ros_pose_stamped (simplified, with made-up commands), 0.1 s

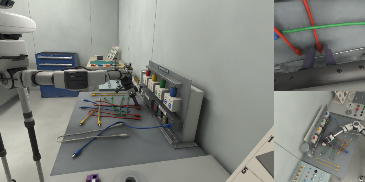R 819 302 822, 41 12 -91, -31 95 -1, 25. Base. Camera 926 -680 1240, -10 94 -32, 99 13 5
pose: {position: {x: 0.8187, y: 0.3022, z: 0.8217}, orientation: {x: -0.154, y: 0.964, z: 0.029, w: 0.216}}
gripper: {position: 0.0249}
base: {forward: 0.0000, left: 0.0000, turn_left: 0.000}

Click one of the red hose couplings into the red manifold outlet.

pose: {position: {x: 0.8186, y: 0.3025, z: 0.8173}, orientation: {x: -0.154, y: 0.964, z: 0.029, w: 0.216}}
base: {forward: -0.0001, left: 0.0000, turn_left: 0.000}
